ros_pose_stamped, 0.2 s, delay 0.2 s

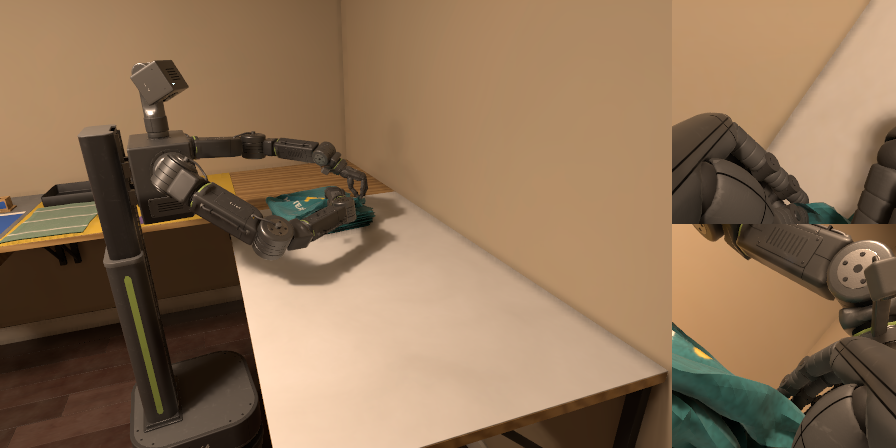R 574 -48 104, 15 75 -65, 12 63 76, 35, tips 13 15 104, 18 63 106, 4 63 105, -10 63 102, -23 66 92. L 689 -73 118, 17 -12 -98, -82 54 -21, 0, tips 12 -30 103, 18 -39 104, 3 -37 105, -10 -38 103, -23 -40 92. Base. Camera 48 -1414 601, 35 86 -37, 92 -39 -5
right_pose: {position: {x: 0.5743, y: -0.0485, z: 0.1037}, orientation: {x: 0.087, y: 0.903, z: 0.419, w: 0.041}}
right_gripper: {position: 0.0353}
right_thumb: {thumb_x: 0.0130, thumb_y: 0.0153, thumb_z: 0.1043}
right_index: {index_x: 0.0179, index_y: 0.0629, index_z: 0.1056}
right_middle: {middle_x: 0.0036, middle_y: 0.0633, middle_z: 0.1050}
right_ring: {ring_x: -0.0103, ring_y: 0.0632, ring_z: 0.1023}
right_little: {little_x: -0.0233, little_y: 0.0663, little_z: 0.0921}
left_pose: {position: {x: 0.6893, y: -0.0729, z: 0.1177}, orientation: {x: -0.471, y: 0.876, z: -0.091, w: 0.048}}
left_gripper: {position: 0.0000}
left_thumb: {thumb_x: 0.0125, thumb_y: -0.0301, thumb_z: 0.1033}
left_index: {index_x: 0.0181, index_y: -0.0389, index_z: 0.1044}
left_middle: {middle_x: 0.0028, middle_y: -0.0371, middle_z: 0.1046}
left_ring: {ring_x: -0.0103, ring_y: -0.0377, ring_z: 0.1026}
left_little: {little_x: -0.0229, little_y: -0.0397, little_z: 0.0921}
base: {forward: 0.0000, left: 0.0000, turn_left: 0.000}

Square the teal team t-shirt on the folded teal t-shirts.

right_pose: {position: {x: 0.5744, y: -0.0486, z: 0.1036}, orientation: {x: 0.087, y: 0.903, z: 0.419, w: 0.041}}
right_gripper: {position: 0.0215}
right_thumb: {thumb_x: 0.0130, thumb_y: 0.0214, thumb_z: 0.1043}
right_index: {index_x: 0.0179, index_y: 0.0530, index_z: 0.1056}
right_middle: {middle_x: 0.0036, middle_y: 0.0554, middle_z: 0.1051}
right_ring: {ring_x: -0.0103, ring_y: 0.0550, ring_z: 0.1023}
right_little: {little_x: -0.0233, little_y: 0.0614, little_z: 0.0921}
left_pose: {position: {x: 0.6893, y: -0.0730, z: 0.1177}, orientation: {x: -0.471, y: 0.876, z: -0.092, w: 0.048}}
left_thumb: {thumb_x: 0.0166, thumb_y: -0.0577, thumb_z: 0.0895}
left_index: {index_x: 0.0149, index_y: -0.0224, index_z: 0.0952}
left_middle: {middle_x: 0.0044, middle_y: -0.0303, middle_z: 0.1004}
left_little: {little_x: -0.0228, little_y: -0.0397, little_z: 0.0921}
